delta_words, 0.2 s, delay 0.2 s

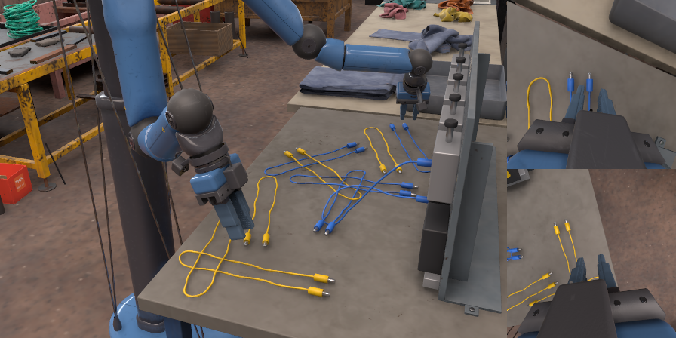R -42 510 765, 34 93 -17, -45 0 -89, 24. L 473 623 1554, 8 89 45, 99 -1 -16, 27. Base. Camera 681, -2 46 89, 100 4 0

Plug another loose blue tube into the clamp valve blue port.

R right 0 L left 1 down 27 away 8 tipnear 1 cw 1 B500500500
